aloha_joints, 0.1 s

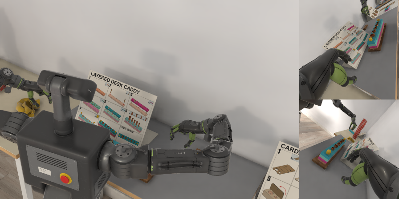R joints 98 70 -109 82 153 -73 -90, 440 -309 178, -2 35 -94, 7 94 35, 55, tips 15 12 124, 24 81 126, 7 82 125, -10 40 66, -22 39 60. L joints 26 80 -24 85 134 -69 -70, 441 400 178, 13 -32 -94, -47 81 -34, 51, tips 15 -14 124, 23 -80 126, 7 -80 125, -10 -40 66, -21 -39 59. Torso joints 461. Base. Camera -853 -616 1300, 78 28 -57, 36 -93 4
[0.457, 1.388, -0.411, 1.481, 2.335, -1.207, -1.218, 0.53, 0.015, -0.014, 0.124, 0.023, -0.080, 0.126, 0.007, -0.080, 0.125, -0.010, -0.040, 0.066, -0.021, -0.039, 0.059, 1.702, 1.227, -1.894, 1.435, 2.671, -1.282, -1.562, 0.57, 0.015, 0.012, 0.124, 0.024, 0.081, 0.126, 0.007, 0.082, 0.125, -0.010, 0.040, 0.066, -0.022, 0.039, 0.060, 0.461, 0.000, 0.000, 0.000]

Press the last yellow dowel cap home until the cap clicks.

[0.457, 1.388, -0.411, 1.481, 2.335, -1.207, -1.218, 0.53, 0.015, -0.014, 0.124, 0.023, -0.080, 0.126, 0.007, -0.080, 0.125, -0.010, -0.041, 0.065, -0.021, -0.039, 0.060, 1.700, 1.228, -1.895, 1.437, 2.670, -1.280, -1.563, 0.57, 0.015, 0.012, 0.124, 0.024, 0.081, 0.126, 0.007, 0.082, 0.125, -0.010, 0.040, 0.065, -0.021, 0.039, 0.059, 0.461, 0.000, 0.000, 0.000]
